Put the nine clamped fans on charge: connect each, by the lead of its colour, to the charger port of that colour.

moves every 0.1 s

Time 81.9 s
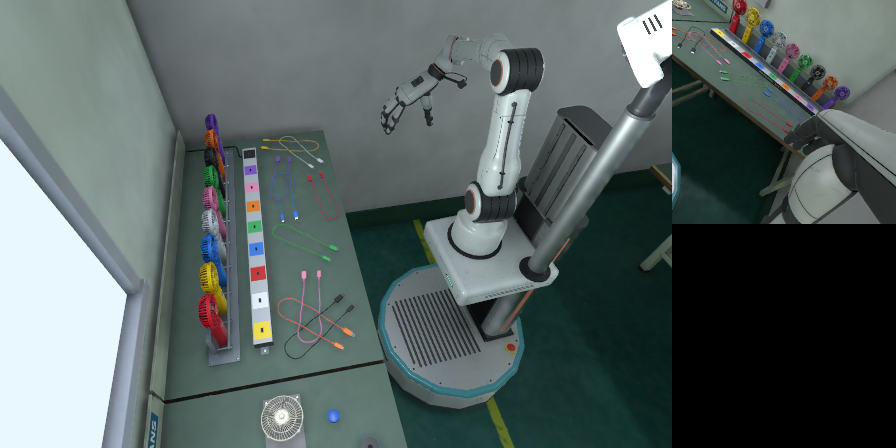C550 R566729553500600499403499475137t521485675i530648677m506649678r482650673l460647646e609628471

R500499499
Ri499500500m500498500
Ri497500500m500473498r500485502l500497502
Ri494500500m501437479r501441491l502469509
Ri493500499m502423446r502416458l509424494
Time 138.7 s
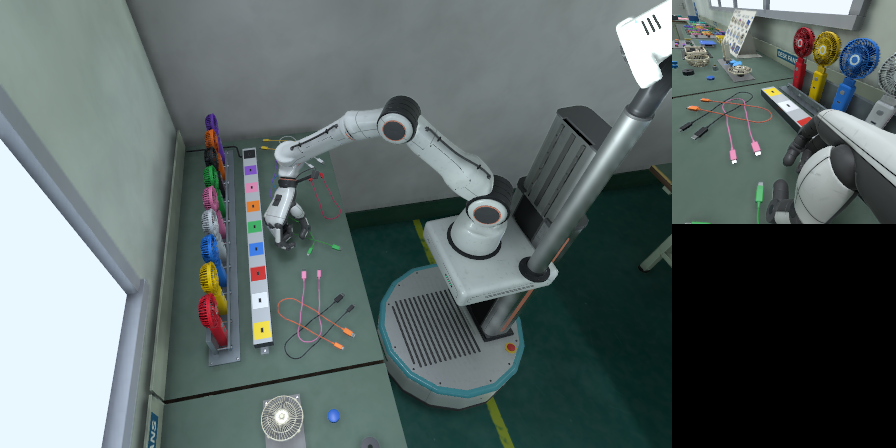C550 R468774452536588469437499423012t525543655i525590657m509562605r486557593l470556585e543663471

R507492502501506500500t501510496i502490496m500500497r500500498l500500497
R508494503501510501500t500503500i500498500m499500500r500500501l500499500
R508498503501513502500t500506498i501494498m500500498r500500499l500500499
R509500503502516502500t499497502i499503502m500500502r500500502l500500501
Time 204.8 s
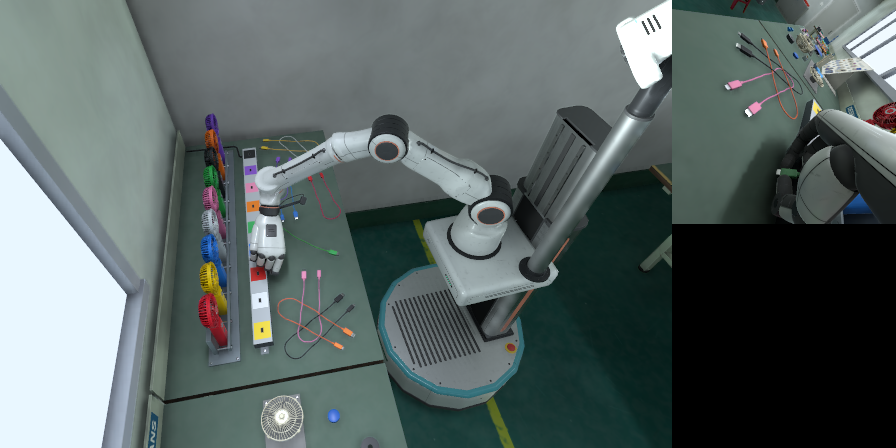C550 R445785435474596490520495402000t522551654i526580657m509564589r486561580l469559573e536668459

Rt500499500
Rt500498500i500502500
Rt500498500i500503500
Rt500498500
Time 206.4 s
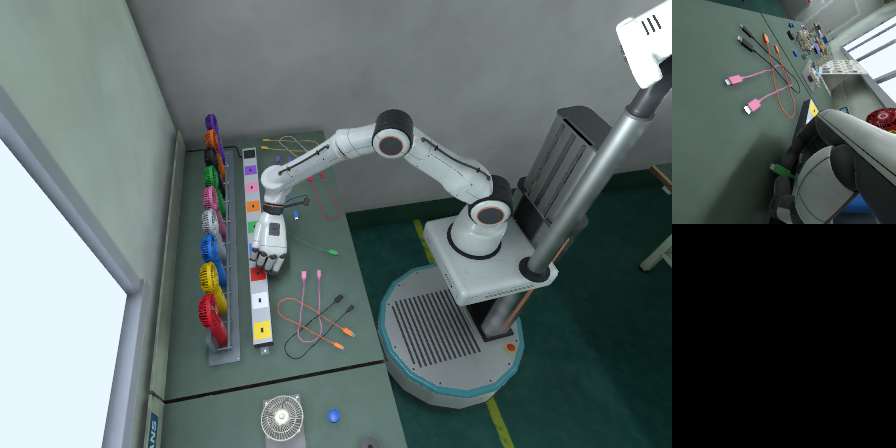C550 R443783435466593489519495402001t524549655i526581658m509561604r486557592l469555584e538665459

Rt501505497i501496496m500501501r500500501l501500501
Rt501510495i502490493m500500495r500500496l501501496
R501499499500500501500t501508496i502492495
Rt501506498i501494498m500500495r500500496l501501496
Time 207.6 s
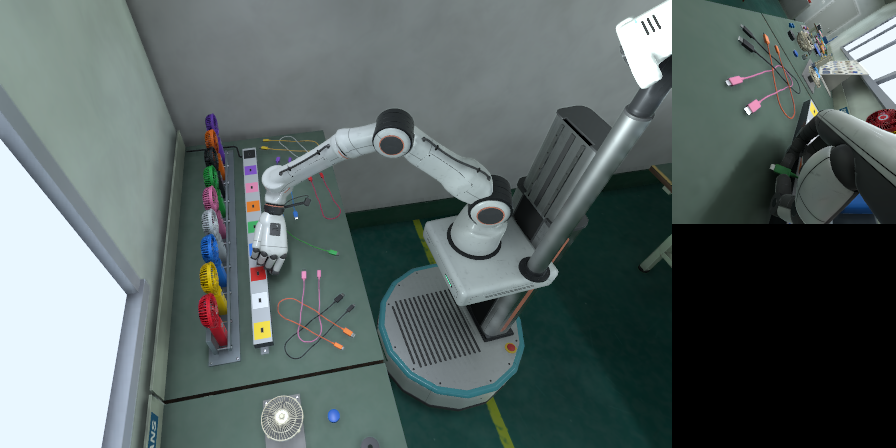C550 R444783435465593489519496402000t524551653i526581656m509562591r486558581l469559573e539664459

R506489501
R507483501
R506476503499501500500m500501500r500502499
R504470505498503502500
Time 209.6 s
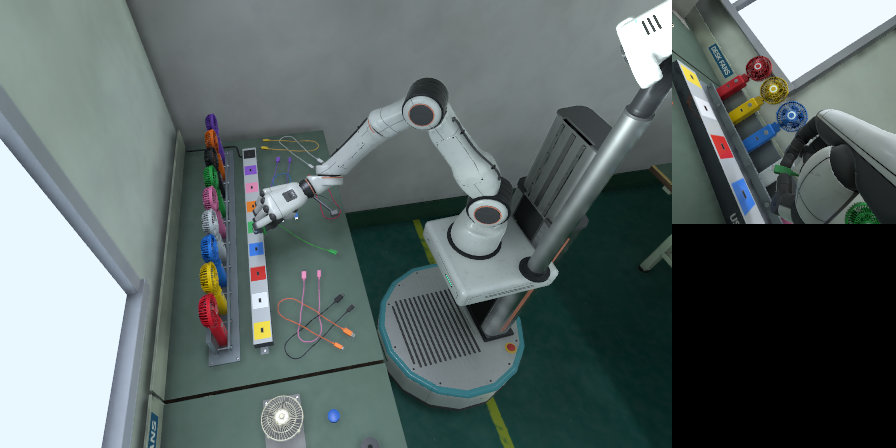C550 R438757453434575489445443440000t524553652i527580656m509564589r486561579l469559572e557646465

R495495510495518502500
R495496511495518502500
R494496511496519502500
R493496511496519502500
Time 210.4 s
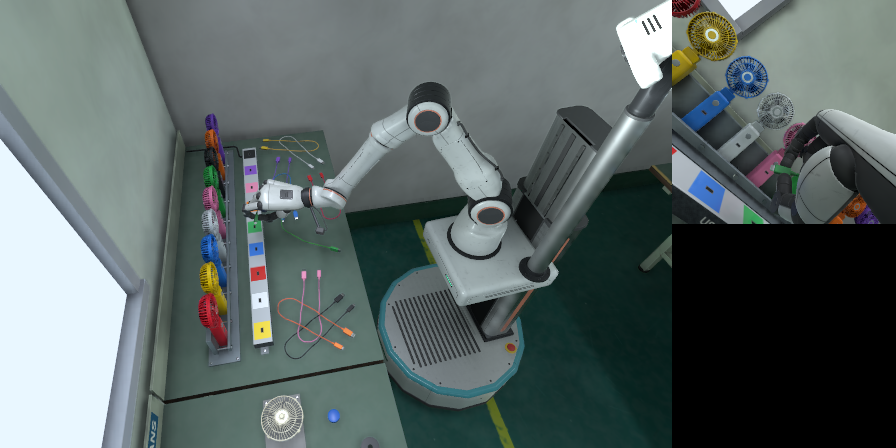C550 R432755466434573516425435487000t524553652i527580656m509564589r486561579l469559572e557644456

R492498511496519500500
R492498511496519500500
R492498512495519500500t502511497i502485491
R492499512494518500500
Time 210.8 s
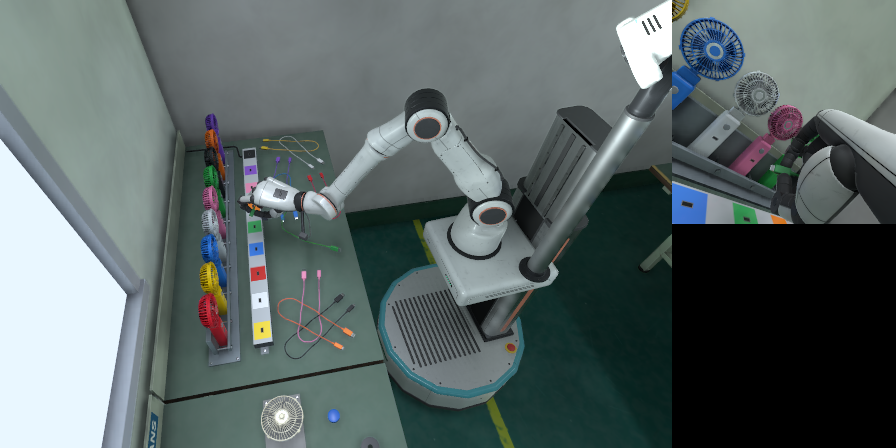C550 R429755472441576528425436514000t523553653i526580656m509564589r486561579l469559572e555645451

R492499512494518500500
R492499511493517500500
R492499510492517500500
R492499511492517500500
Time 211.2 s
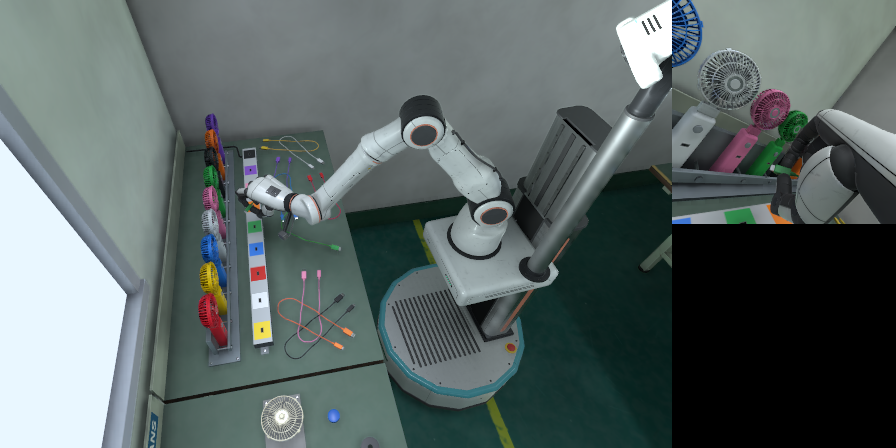C550 R426756477449580532431440540000t523552653i526580656m509564589r486561579l469559572e552647447

R492500510491516500500
R492501511490516500500
R492500510489515501500
R492501510488514501500
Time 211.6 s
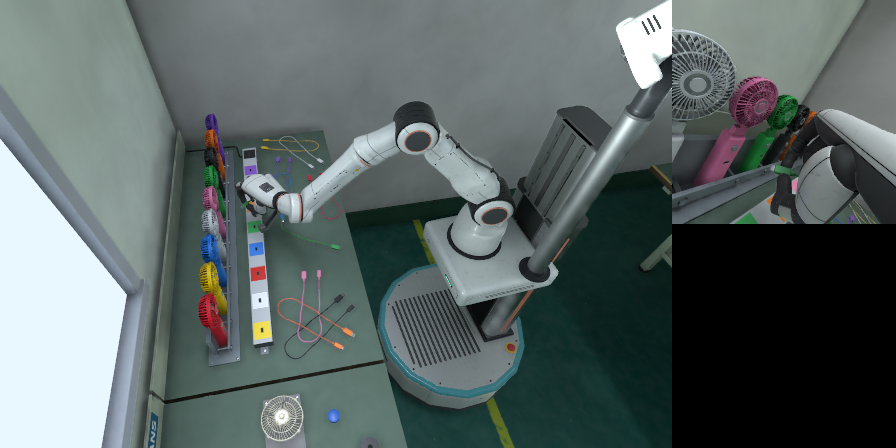C550 R422758482456585529444449565000t523552653i526580656m509564589r486561579l469559572e549650446

R492500510488514501500
R493501510488514501500
R494502510487513501500
R494503510486512502500
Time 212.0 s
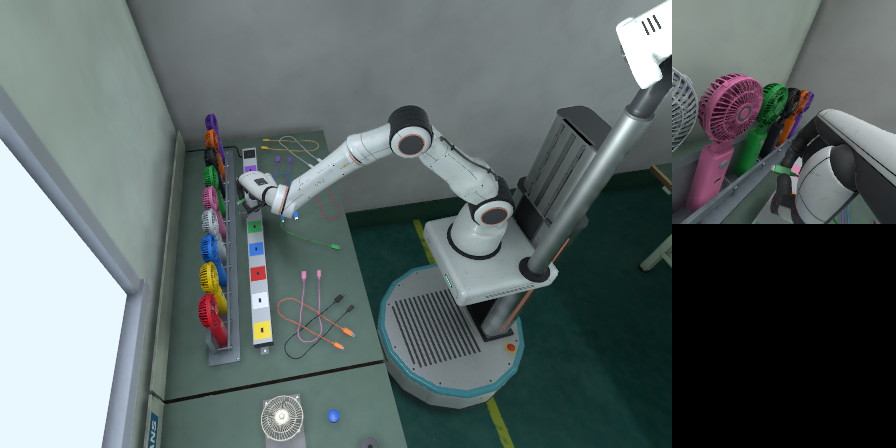C550 R420759485460589521457461582000t523552653i526580656m509564589r486561579l469559572e546653447

R494503510486512502500
R494503510486512502500
R494504510485511502500
R493505511485511503500
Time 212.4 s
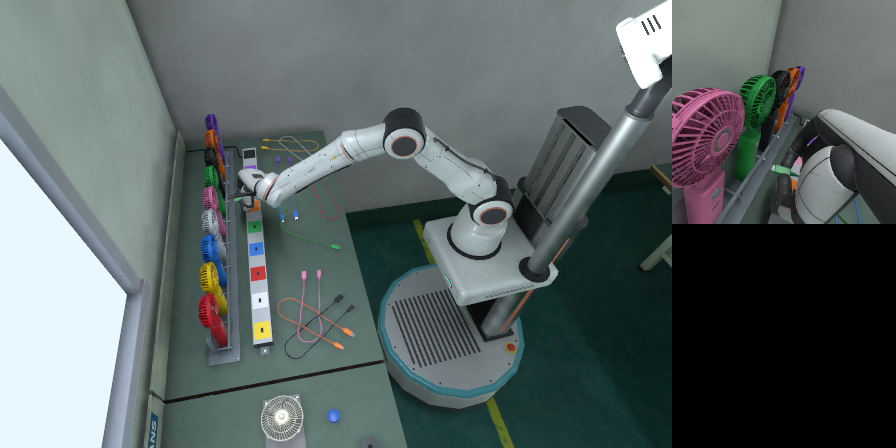C550 R416762489459591506477483596000t523552653i526580656m509564589r486561579l469559572e543657450

R491508513487510503500
R489513513489508503500
R489516512492506502500
R491517508
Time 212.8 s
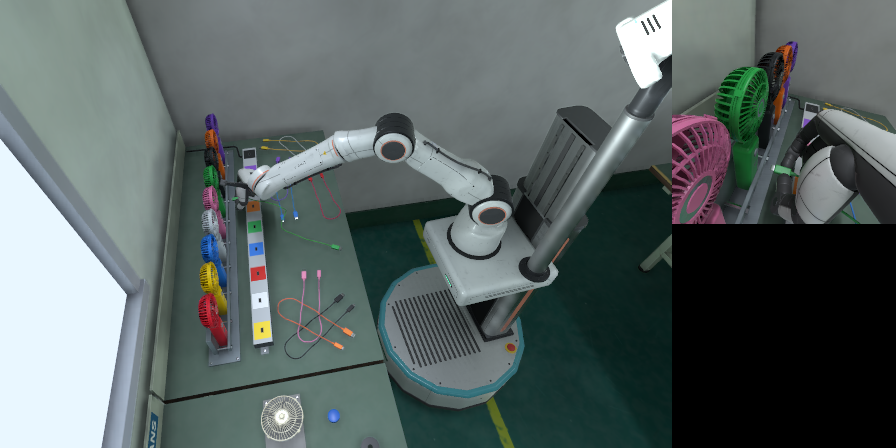C550 R410768494457590497488497599000t523552653i526580656m509564589r486561579l469559572e538664454

R494512503499501500500
R498504501
Rt503509497i503487492
Rt502505500i502491495m500501499
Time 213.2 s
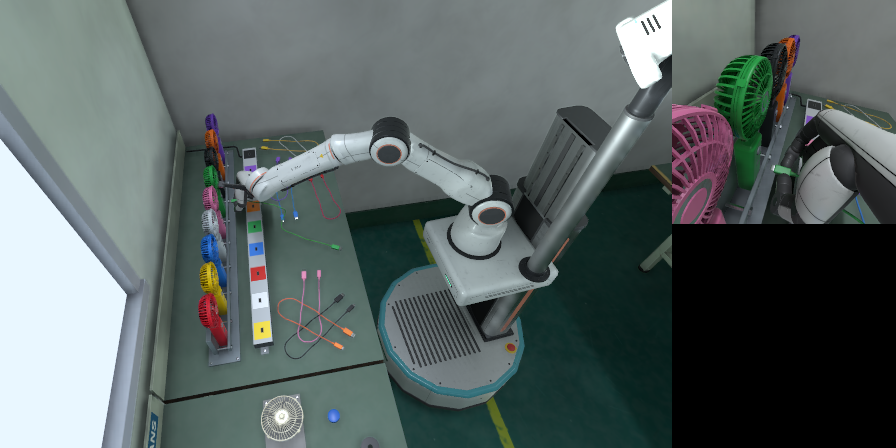C550 R409771494457590497489498599000t524552653i526580656m509564589r486561579l469559572e536667454

R501499500t501503501i501492496
R498499499500501502500t501503500
R492499498501503504500
R489498498501503504500t501505498i501493496
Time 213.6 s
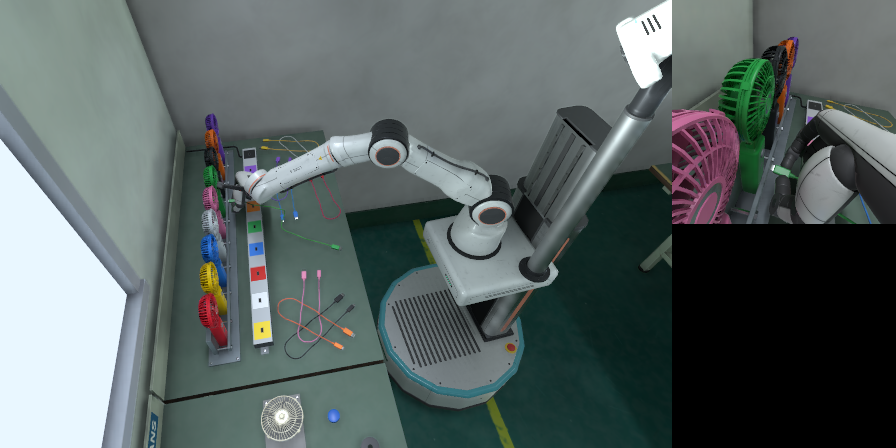C550 R407771494455589498491497600001t524550655i526580656m509565588r486561579l469559572e535668454

R492499498
R495498499
R497497498
R498499499
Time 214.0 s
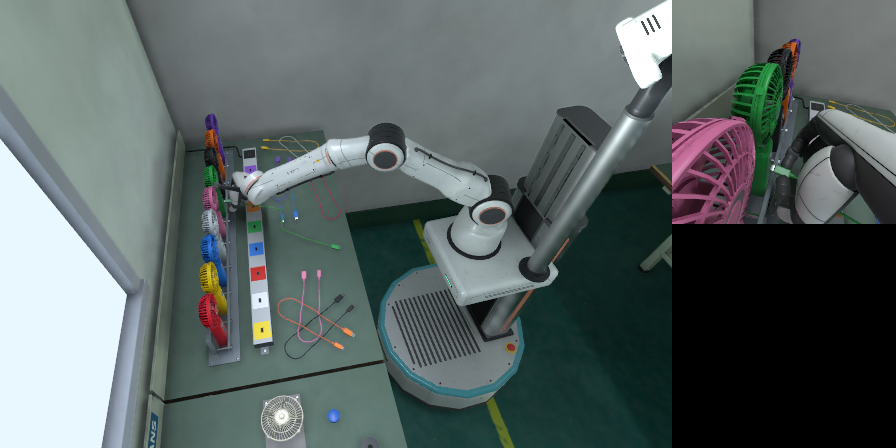C550 R404770494453588499492497600001t524550655i526580656m509565588r486561579l469559572e534671453

R499502500
hold
R500496499
R499495499
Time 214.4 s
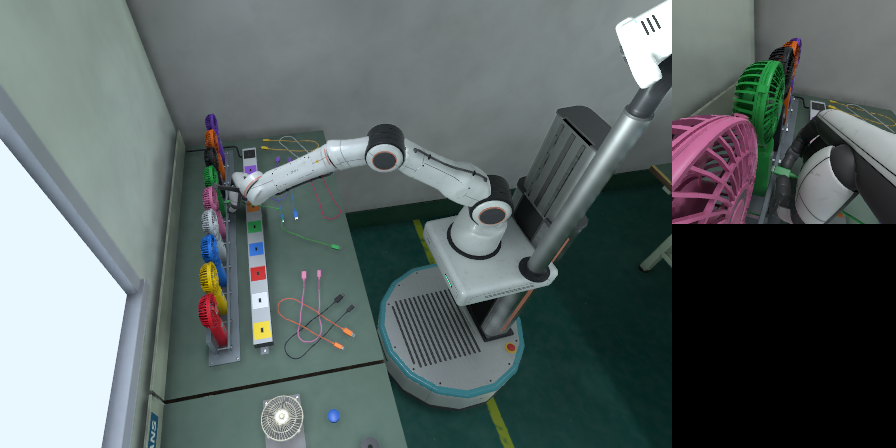C550 R404771494453588499492497600001t524550655i526580656m509565588r486561579l469559572e533672453

R499499500t501507498m500499501
Rt502508497i502492495
R499498501t502510496i502490494
R499496499t502511496i502489494
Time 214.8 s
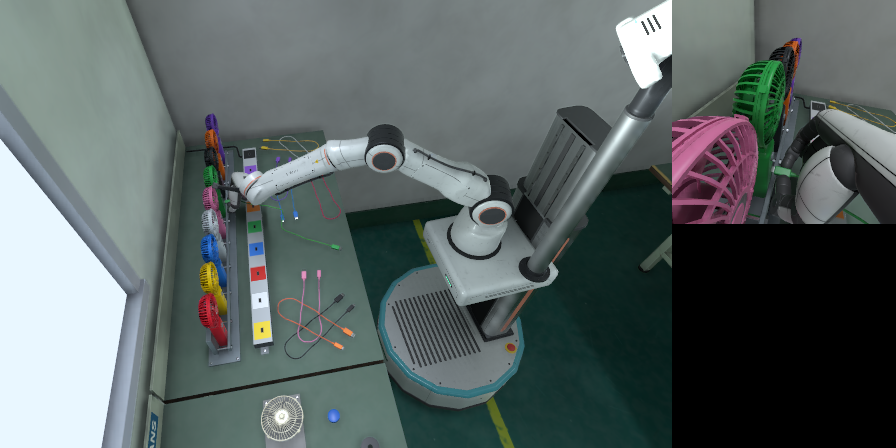C550 R403771494453588499492497600000t523551654i526579656m509564589r486561579l469559572e533672454

R499497496t502512495i502488493
Rt503513495i503487493
hold
R498498498
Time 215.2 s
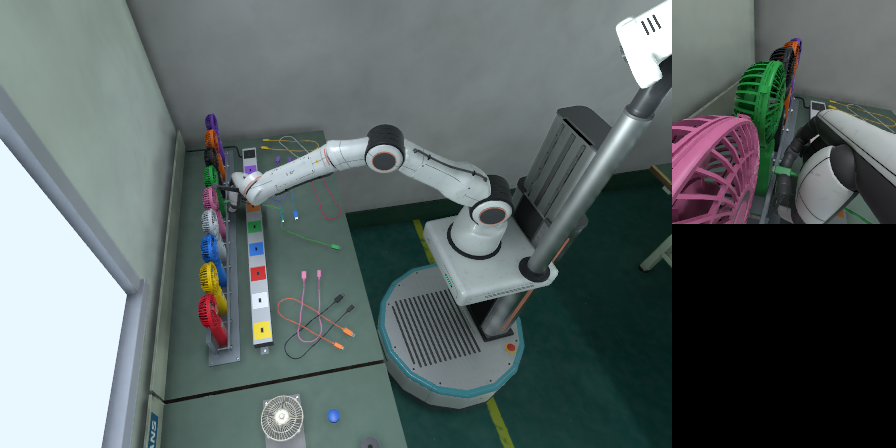C550 R403771494453588499492497600000t524552654i527580656m509564589r486561579l469559572e533672453

R498498499i502486492
hold
R498497498
hold
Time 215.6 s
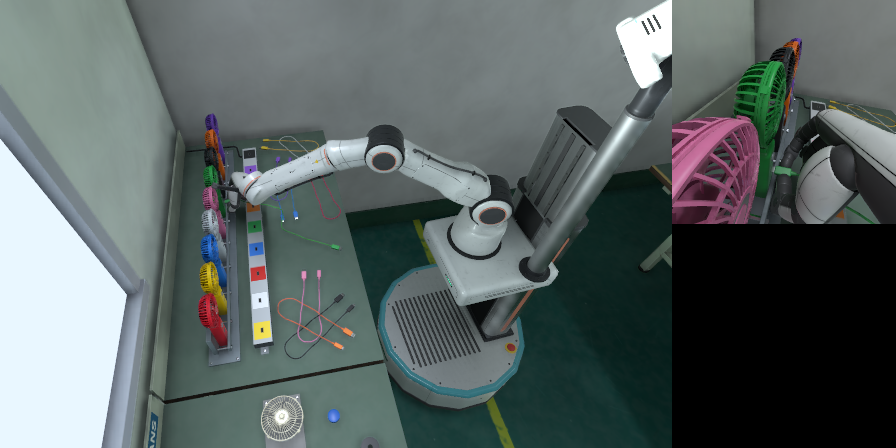C550 R403771494453588499492497600000t523552654i528580656m509564589r486561579l469559572e533672453

hold
R499498498
R500498499499500500500
R500498500495500499500
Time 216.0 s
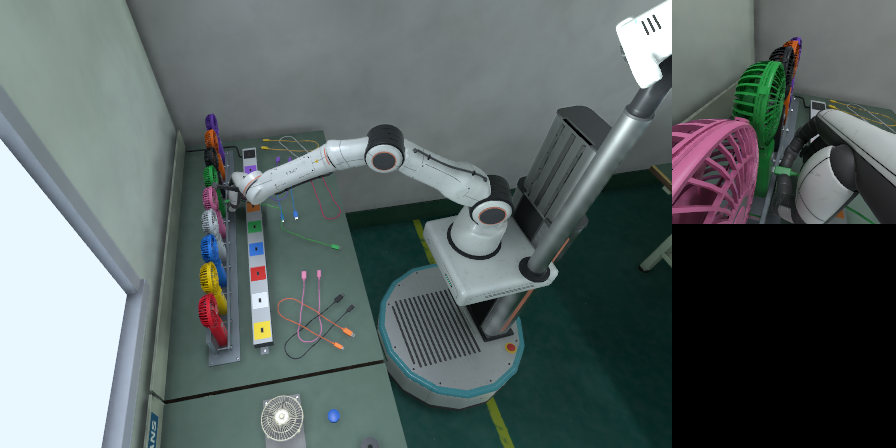C550 R403771494453588498492498600000t523552654i528580656m509564589r486561579l469559572e533672454

R500498500493500499500
R500498498501500500500
R500498496510500502500
R499498497503500501500
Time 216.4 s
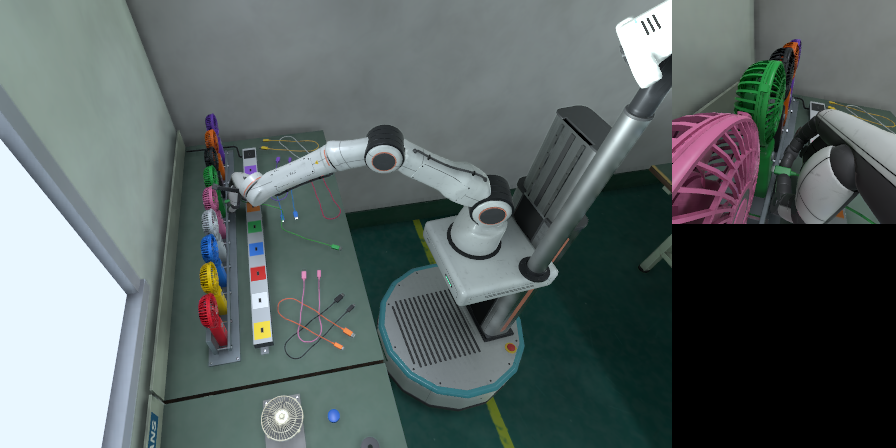C550 R403771494453588501492495600000t524552654i527580656m509564589r486561579l469559572e533672453

R498498499493500499500
R497497501495500499500
R497497498502499500500
R497497497504500501500
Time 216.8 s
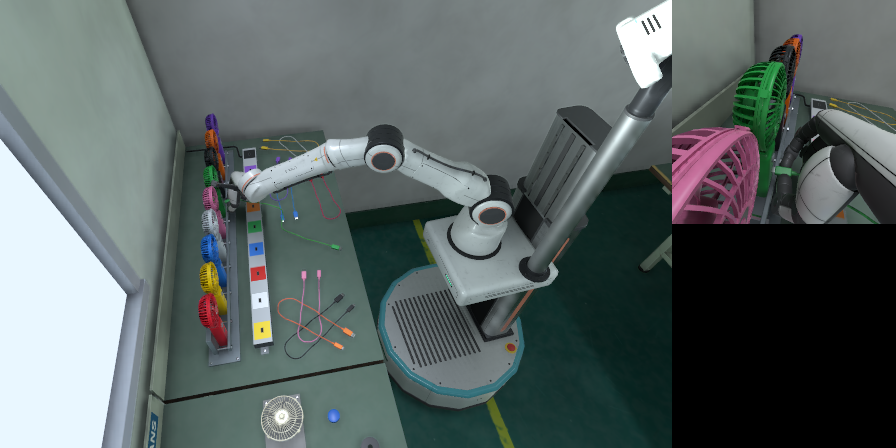C550 R403771494454589498492499600000t523553654i528580656m509564589r486561579l469559572e533673454

R497497496503500501500
Rt505512495i501486493
hold
hold
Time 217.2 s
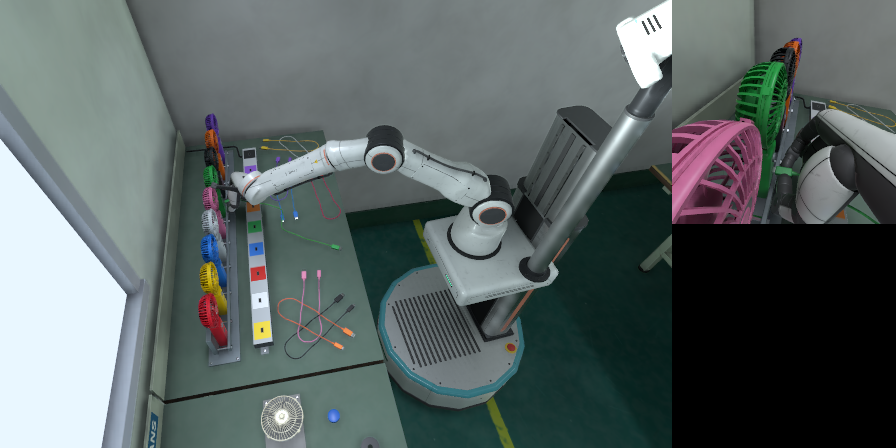C550 R403771494454589499492497600000t523553653i526580656m509564589r486561579l469559572e533673453

hold
R499498498497500500500t505517492i504481489
R501498499494500499500t505518491i504480488
R501498500490500498500t505519491i504479488
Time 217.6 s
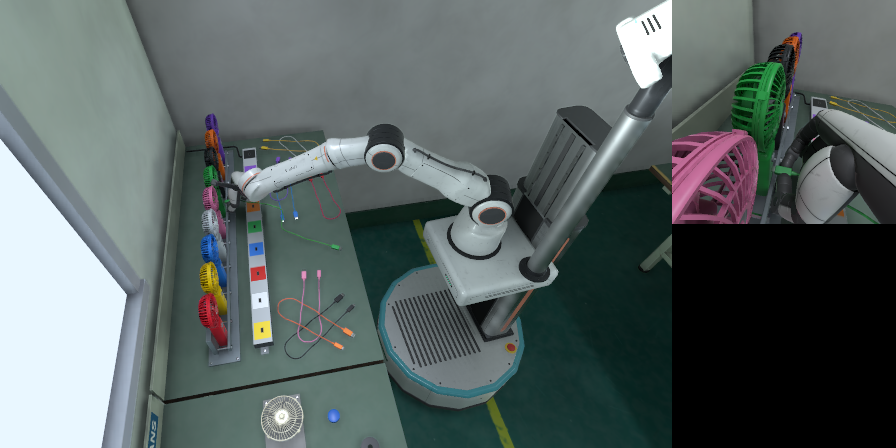C550 R403771494454589494493503600000t524553653i527580656m509564589r486561579l469559572e533672454

R501498500486500497500
R500498500487500498500
R499497500491499499500
R499498499498499500500
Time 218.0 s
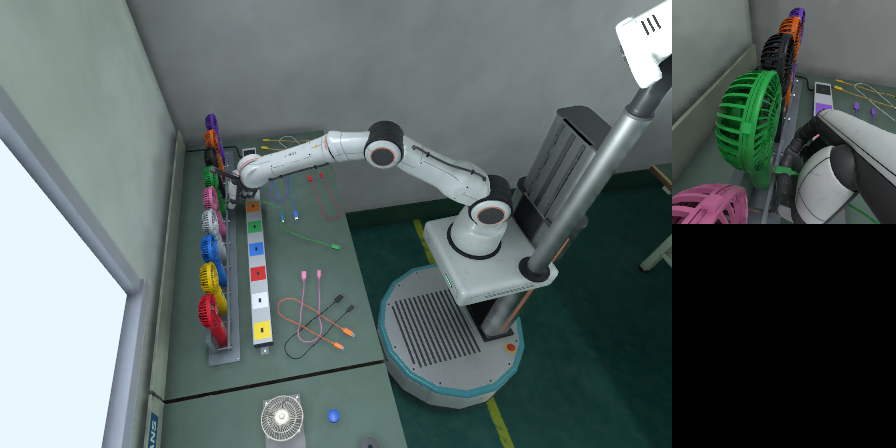C550 R403771494457588480493519598000t523553653i528580657m509564589r486561579l469559572e533673458

R499498497504499501500
R499498497502500500500
R498497498499500500500i503479486
hold
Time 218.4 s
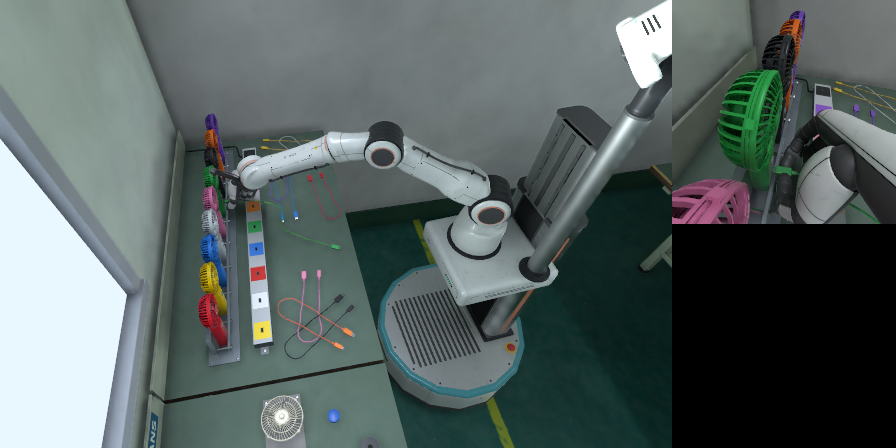C550 R403771493456588482493517598000t523553653i527580657m509564589r486561579l469559572e533673458

R498497498
R497497498501500500500
hold
hold
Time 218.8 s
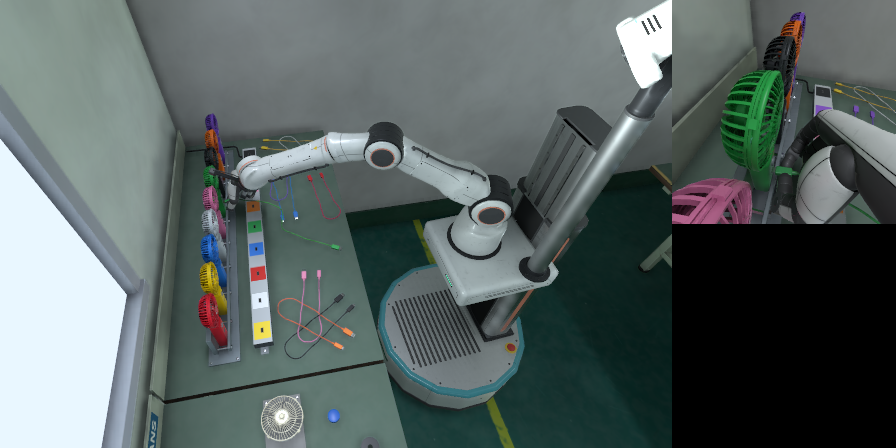C550 R403771493457588483493516598000t523553653i526580656m509564589r486561579l469559572e533673458

R500498498t506518493i504480488
R502498498t506516494i504482489
R502497498t505515494
Rt504514494i503484490
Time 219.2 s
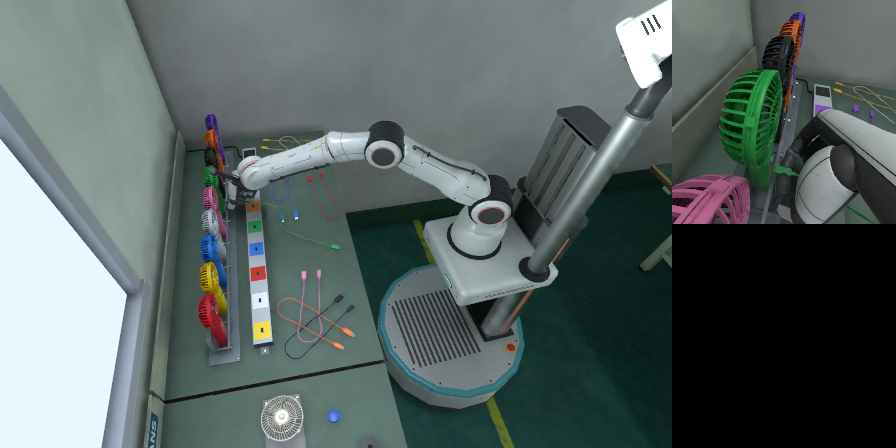C550 R403771493456588482493516598000t525553654i526580656m509564589r486561579l469559572e533672458

hold
R499498499t503514494i503485491
Rt503513495
R498497499
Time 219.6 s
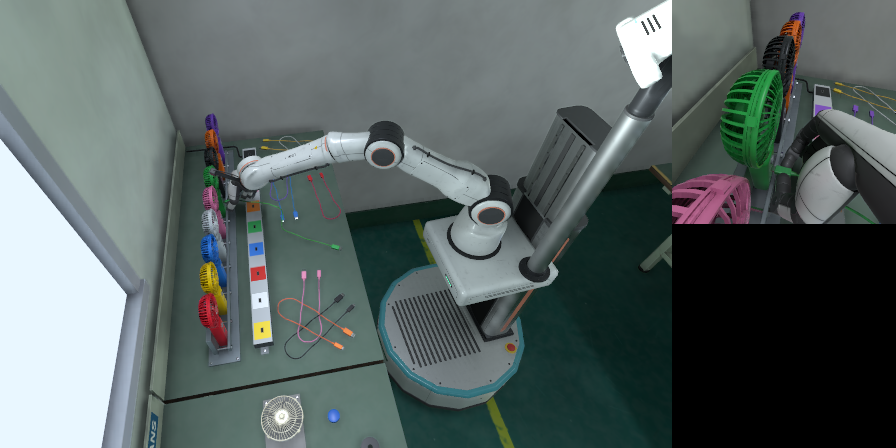C550 R403771493457588483493516598000t524553654i526580657m509564589r486561579l469559572e533673458

hold
hold
R499498499
R500498500
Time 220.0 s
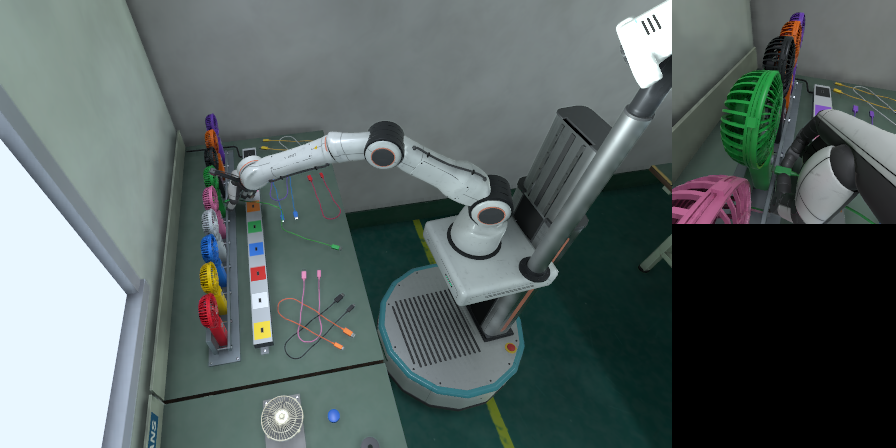C550 R403771493457588483493516598000t524553654i526580657m509564589r486561579l469559572e533673458

R500498501
hold
R499499501
hold
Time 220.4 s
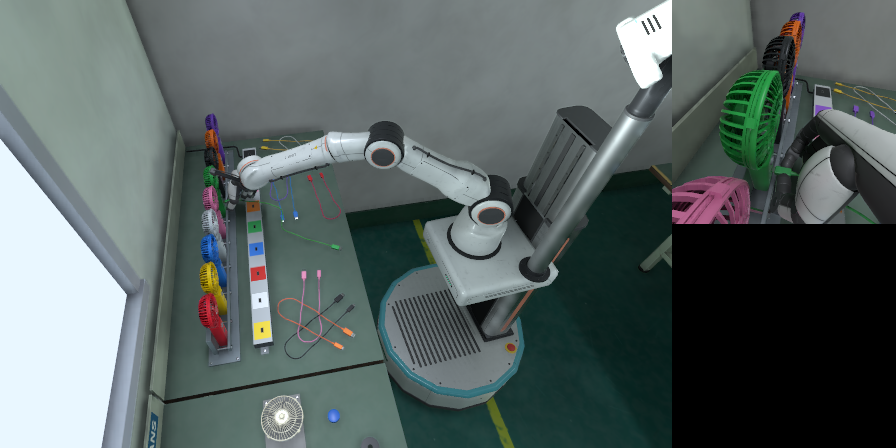C550 R403771493457588482493516598000t524552654i526580656m509564589r486561579l469559572e533673458

R499498500
R498497499
hold
R498498499
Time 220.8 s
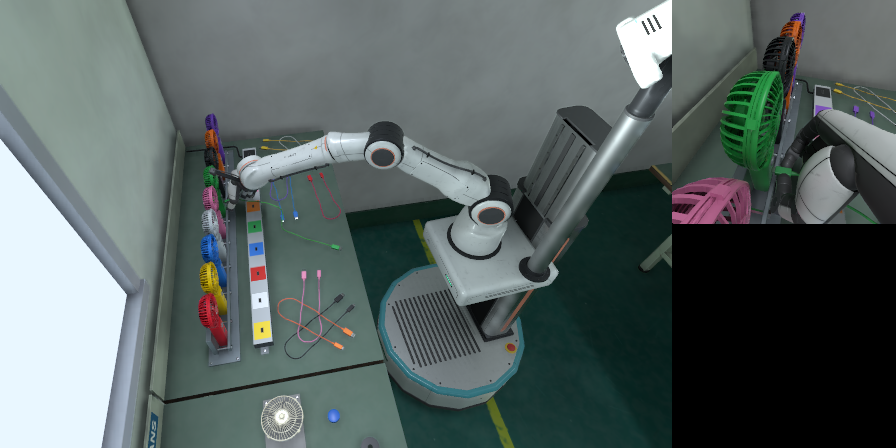C550 R403771493457588483493516598000t523553654i526580656m509564589r486561579l469559572e533673458

hold
hold
R498498499t505519491i505479487l500500501
Rt505523489i505476484
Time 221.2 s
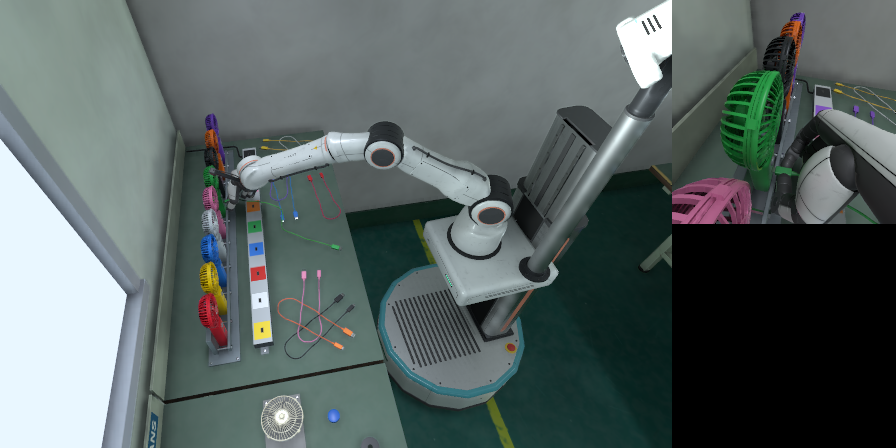C550 R403771493457588483493516598000t523553653i526580656m509564589r486561579l469559572e533673458

R497498498t506524488
R496497498i506475484l501500500
R495497497i505475483
R494497497
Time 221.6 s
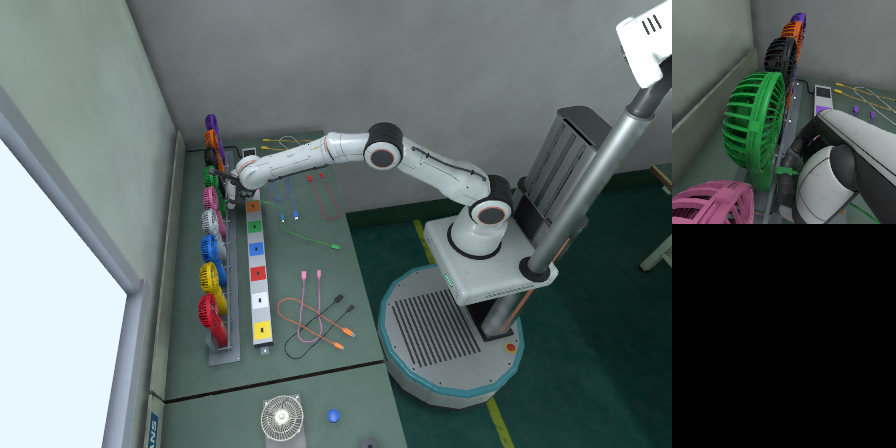C550 R402771493457589483493516599000t522554653i526580656m509564589r486561579l469559572e533674458

hold
R495497496
R496497497
R498497497
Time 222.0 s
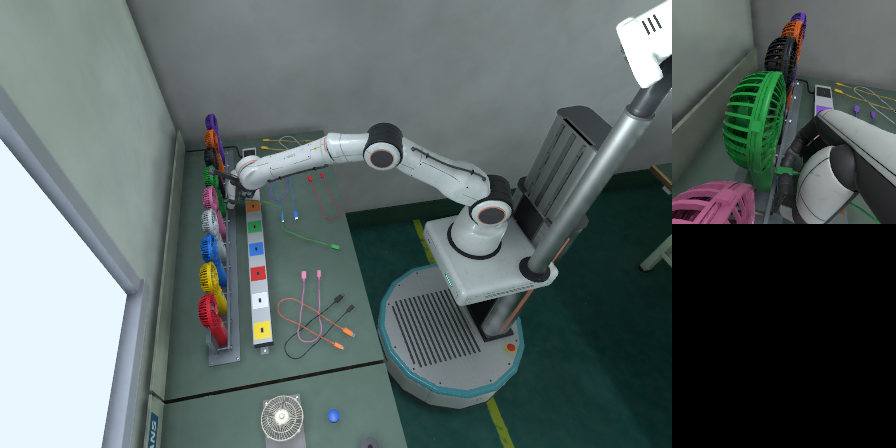C550 R402771494457588483493516598000t522554653i526580656m509564589r486561579l469559572e533674458

R499497498
hold
hold
R499498497500503500500
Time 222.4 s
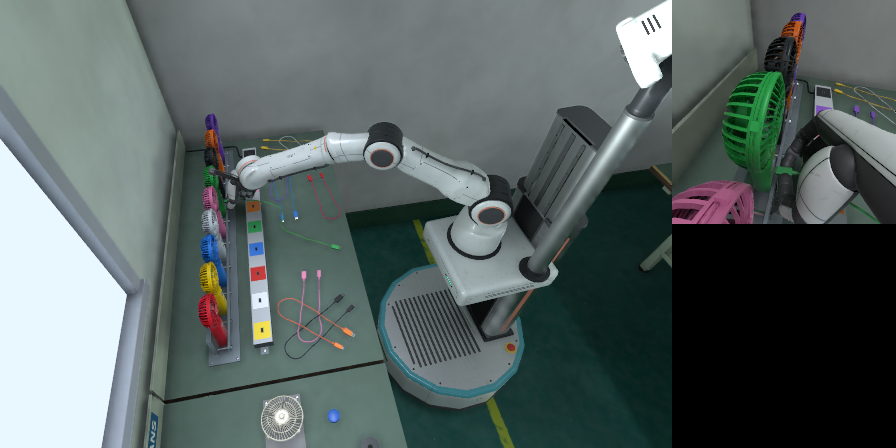C550 R402771494456588483493516599000t522554653i526580656m509564589r486561579l469559572e533674458

R499497496500506500500
R498497496500507500500
R497497496500506500500
R496497496
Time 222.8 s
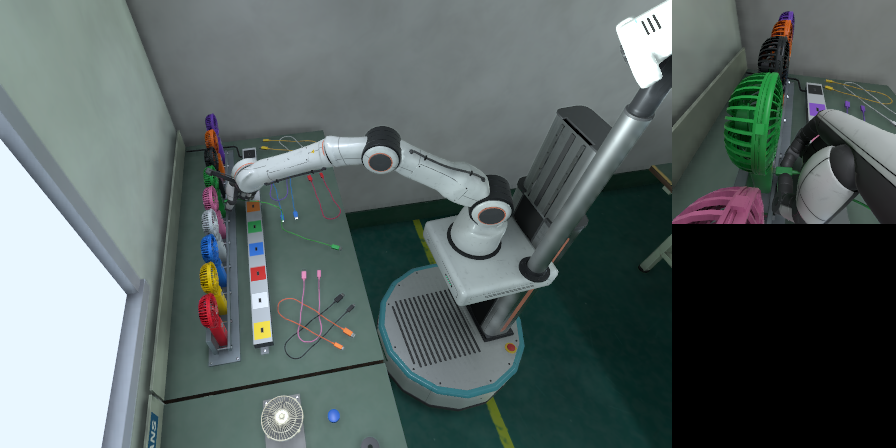C550 R402771493455589487503516599000t522554653i526580656m509564589r486561579l469559572e532676456

R495497496
R494497496500500501500t508522490
R494497495
R493497495t507523488i505476485
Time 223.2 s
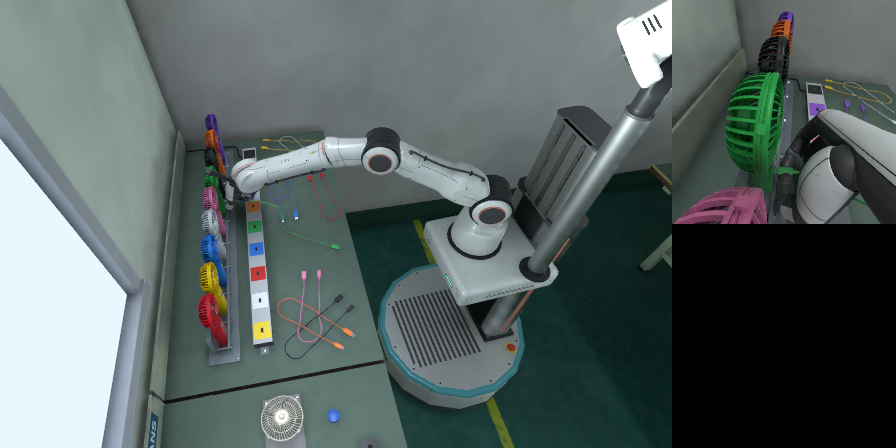C550 R402771493455588487503516599000t521554653i526580656m509564589r486561579l469559572e531677456

R492497495
hold
hold
R496497496
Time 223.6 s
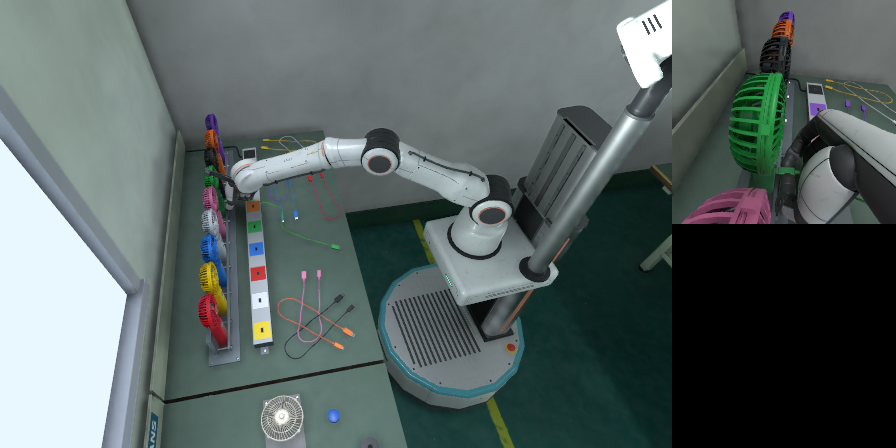C550 R401771493455588487503516599000t519555652i526580656m509564589r486561579l469559572e531677456

R498497496
R498497496
hold
hold
R497498497t508521490
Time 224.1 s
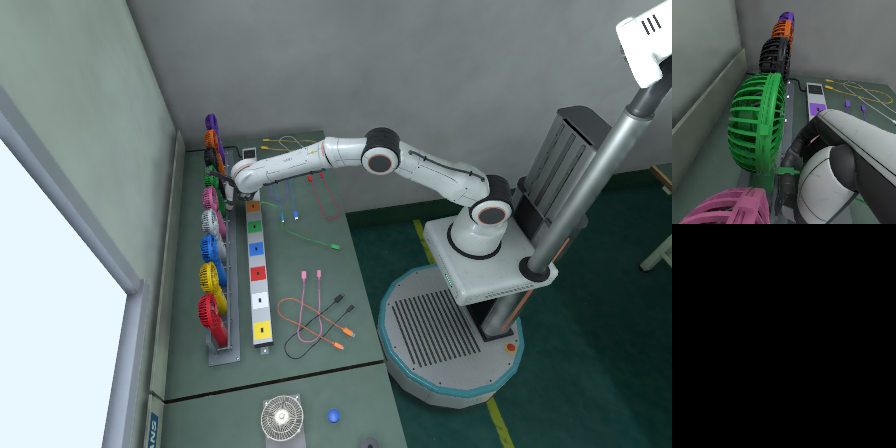C550 R401771493455588487503516599000t519555652i526580656m509564589r486561579l469559572e531677456

Rt508520490i505477486
R496498497502500500500
R495499496504500501500t508519491i505478487
R495499496504500501500
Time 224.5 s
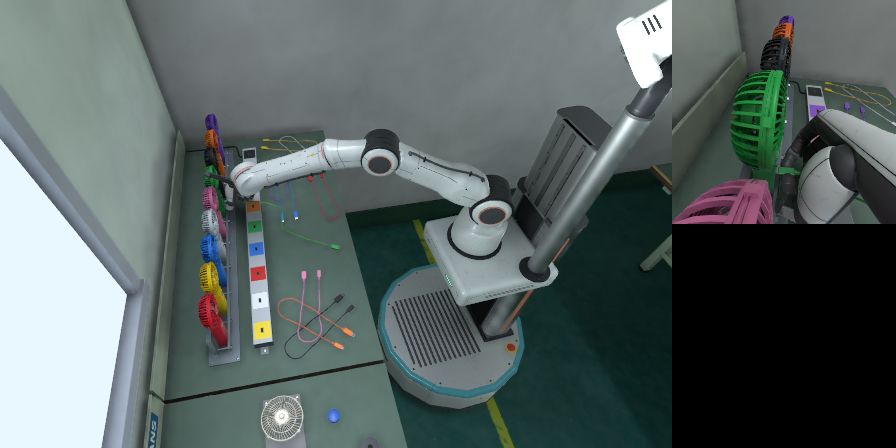C550 R401771493454588491503512599000t519555652i526580656m509564589r486561579l469559572e531677455

R495499496504500501500
R494499497500499500500
R494499497496499499500t508518492
R496499498494500498500i505479487
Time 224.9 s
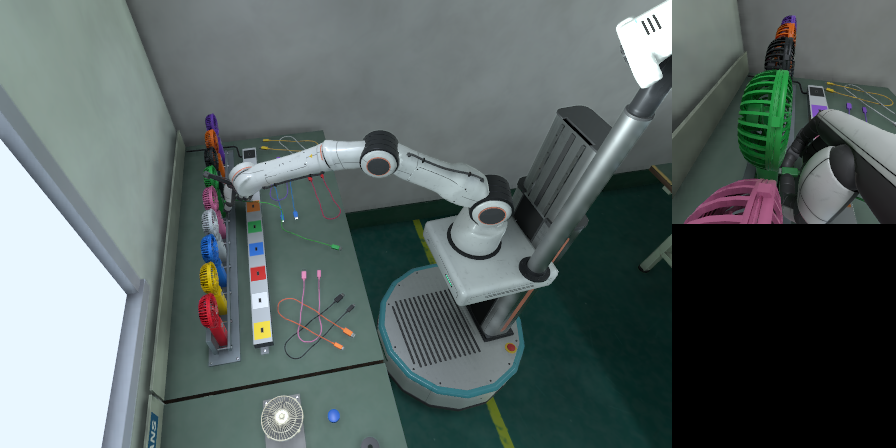C550 R400771493454588490503513599000t519555652i526580657m509564589r486561579l469559572e530678455

R498498498494500499500
R498496498497500500500
R498496497501500501500
R500497497
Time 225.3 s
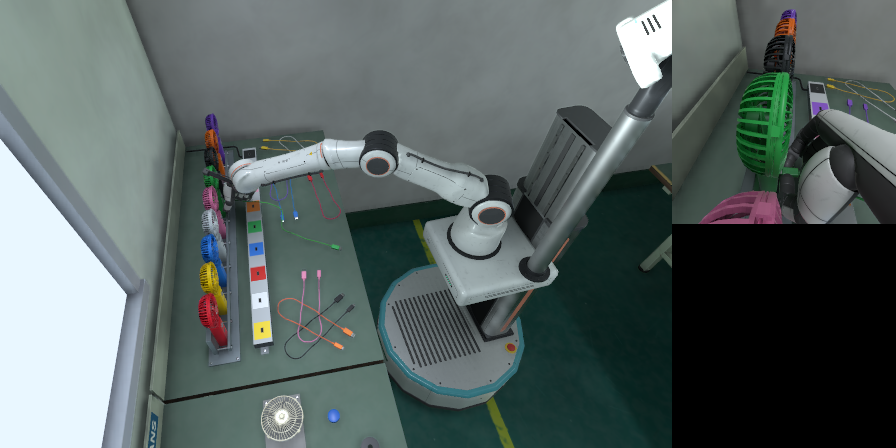C550 R400771493455588487503516599000t519554653i526580657m509564589r486561579l469559572e530679456

R502497498501499500500
hold
R501498499
hold
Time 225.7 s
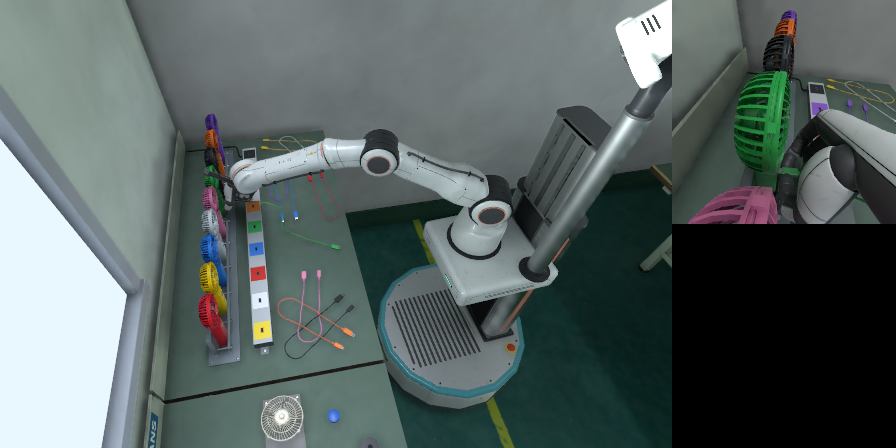C550 R400771493455588487503516599000t520554653i526580657m509564589r486561579l469559572e531678456

hold
hold
hold
hold
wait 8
